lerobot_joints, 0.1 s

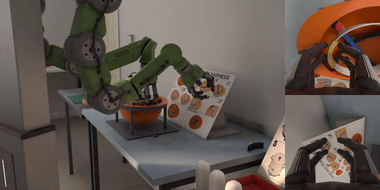R joints 14 -19 28 112 155 84 -1, 546 -315 1034, 74 -19 -64, -48 53 -71, 25, tips 18 -21 146, 18 20 146, -18 20 147, -18 -20 147. L joints -34 3 49 57 126 140 48, 462 -64 958, -1 0 -100, 38 92 0, 23, tips 18 20 147, 18 -19 146, -18 -20 146, -18 21 146. Torso joints 805. Base. Camera -553 -921 1293, 74 64 -22, 65 -76 -2
{"right_j1.pos": 14.0, "right_j2.pos": -19.3, "right_j3.pos": 27.9, "right_j4.pos": 111.9, "right_j5.pos": 155.5, "right_j6.pos": 83.5, "right_j7.pos": -0.6, "right_grip.pos": 20, "right_thumb_x.pos": 18.4, "right_thumb_y.pos": -20.5, "right_thumb_z.pos": 146.4, "right_index_x.pos": 18.4, "right_index_y.pos": 20.3, "right_index_z.pos": 146.4, "right_middle_x.pos": -18.4, "right_middle_y.pos": 20.2, "right_middle_z.pos": 146.6, "right_ring_x.pos": -18.4, "right_ring_y.pos": -20.1, "right_ring_z.pos": 146.6, "left_j1.pos": -34.5, "left_j2.pos": 2.8, "left_j3.pos": 48.8, "left_j4.pos": 56.9, "left_j5.pos": 126.2, "left_j6.pos": 140.0, "left_j7.pos": 47.9, "left_grip.pos": 18, "left_thumb_x.pos": 18.3, "left_thumb_y.pos": 20.1, "left_thumb_z.pos": 146.6, "left_index_x.pos": 18.4, "left_index_y.pos": -19.0, "left_index_z.pos": 145.7, "left_middle_x.pos": -18.4, "left_middle_y.pos": -20.4, "left_middle_z.pos": 145.9, "left_ring_x.pos": -18.4, "left_ring_y.pos": 20.7, "left_ring_z.pos": 146.2, "t1.pos": 805.2, "forward.pos": 0.0, "left.pos": 0.0, "turn_left.pos": 0.0}

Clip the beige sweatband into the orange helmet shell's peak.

{"right_j1.pos": 14.0, "right_j2.pos": -19.3, "right_j3.pos": 27.9, "right_j4.pos": 112.0, "right_j5.pos": 155.5, "right_j6.pos": 83.5, "right_j7.pos": -0.6, "right_grip.pos": 20, "right_thumb_x.pos": 18.4, "right_thumb_y.pos": -21.0, "right_thumb_z.pos": 146.4, "right_index_x.pos": 18.4, "right_index_y.pos": 20.2, "right_index_z.pos": 146.5, "right_middle_x.pos": -18.4, "right_middle_y.pos": 20.8, "right_middle_z.pos": 146.6, "right_ring_x.pos": -18.4, "right_ring_y.pos": -20.0, "right_ring_z.pos": 146.6, "left_j1.pos": -34.7, "left_j2.pos": 2.3, "left_j3.pos": 51.8, "left_j4.pos": 55.9, "left_j5.pos": 123.7, "left_j6.pos": 143.3, "left_j7.pos": 45.7, "left_grip.pos": 25, "left_thumb_x.pos": 18.4, "left_thumb_y.pos": 20.1, "left_thumb_z.pos": 146.6, "left_index_x.pos": 18.4, "left_index_y.pos": -27.3, "left_index_z.pos": 147.6, "left_middle_x.pos": -18.4, "left_middle_y.pos": -25.1, "left_middle_z.pos": 146.9, "left_ring_x.pos": -18.4, "left_ring_y.pos": 20.8, "left_ring_z.pos": 146.1, "t1.pos": 805.2, "forward.pos": -0.1, "left.pos": -0.2, "turn_left.pos": 0.0}
